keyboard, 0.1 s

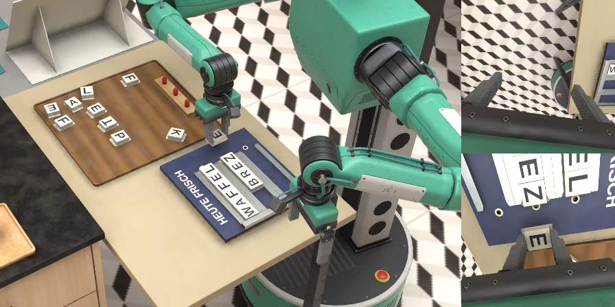R 19 1349 1470, 1 100 0, -81 0 -59, 37. L 200 1170 983, 1 100 0, -40 0 92, 110. Base. Camera 1421, 3 69 72, 100 -4 0

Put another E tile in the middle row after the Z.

R> d2 f5 s4 x9
